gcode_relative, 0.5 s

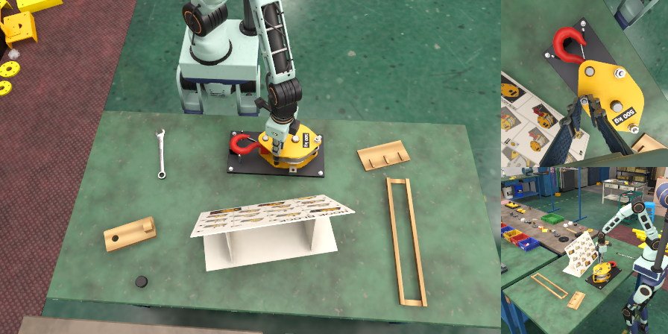R 371 252 138, 0 -1 -100, -92 38 0, 16. Base. Camera 913 221 1096, -44 -5 -90, -7 100 -2

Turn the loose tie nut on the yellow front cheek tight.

G91 G1 X0.9 Y-0.4 Z0.5 A0.3 B0.1 C17.0 S26.5
